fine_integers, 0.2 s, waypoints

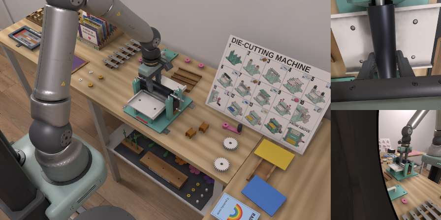R 488 6 117, 0 -1 -100, -100 0 0, 37. Camera -168 -634 981, 50 45 -74, 63 -78 -5
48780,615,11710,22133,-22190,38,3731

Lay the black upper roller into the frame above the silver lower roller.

48779,616,11310,22129,-22183,63,2930
